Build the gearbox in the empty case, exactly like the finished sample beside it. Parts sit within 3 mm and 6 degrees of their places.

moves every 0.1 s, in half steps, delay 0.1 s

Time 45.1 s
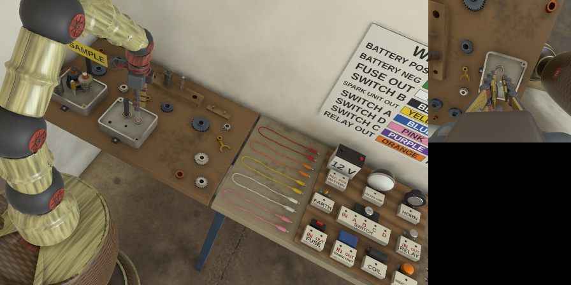C554 R478758472499600500485500401013e447618401

R499506498
R499506496
R501506496
R501508497
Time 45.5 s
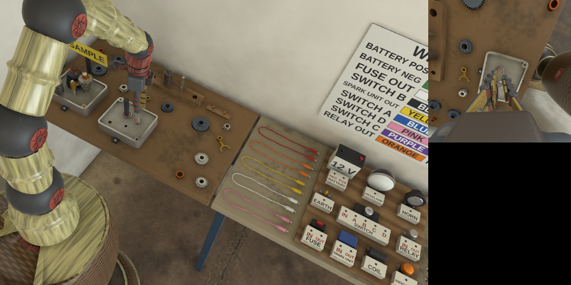C554 R478760472500600500485500401013e448619403

R501508497
R501508497
R501506497
R501504497
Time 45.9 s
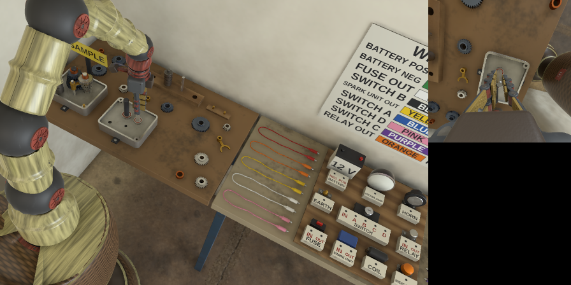C554 R478763473499600500485500401013e448620404

R499502496
hold
hold
R501500497500500500510
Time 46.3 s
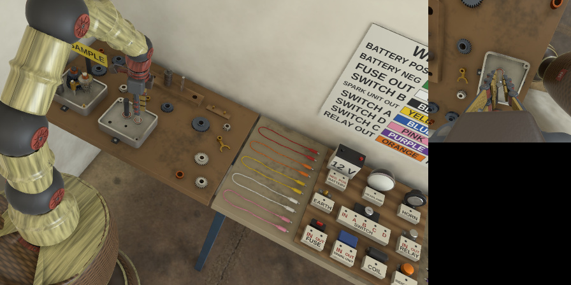C554 R478763473500600500485500401013e448620404

R501500497500500500508
hold
hold
hold
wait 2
